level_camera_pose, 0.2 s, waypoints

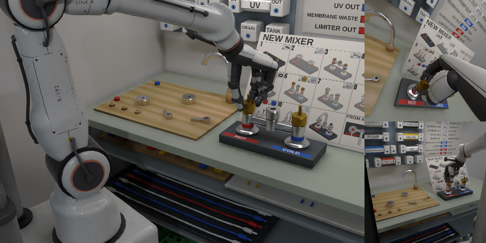R 168 460 1075, 3 100 4, 81 -5 59, 32, tips 21 38 177, 34 91 178, 9 92 178, -15 61 79, -31 59 72. Base. Camera 587, -2 43 90, 100 4 0
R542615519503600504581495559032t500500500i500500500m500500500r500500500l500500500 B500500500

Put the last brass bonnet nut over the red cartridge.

R542615519503600503581496559034t500498500i500502500m500502500l501500501
